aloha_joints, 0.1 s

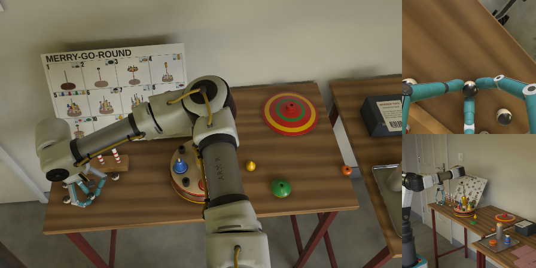R joints 102 9 -104 108 91 -76 0, 494 122 19, 0 0 -100, -14 99 0, 18, tips 0 -14 199, 14 8 199, -13 8 199. Torso joints 262. Base. Camera -40 -152 979, 58 -7 -81, -18 -98 -4
[1.781, 0.155, -1.820, 1.877, 1.584, -1.326, -0.002, 0.10, 0.000, -0.014, 0.199, 0.014, 0.008, 0.199, -0.013, 0.008, 0.199, 0.262, 0.000, 0.000, 0.000]

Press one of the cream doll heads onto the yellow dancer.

[1.835, 0.172, -1.782, 1.901, 1.642, -1.358, -0.005, 0.02, 0.000, -0.003, 0.195, -0.002, -0.001, 0.193, 0.003, -0.002, 0.193, 0.261, 0.000, 0.000, 0.000]
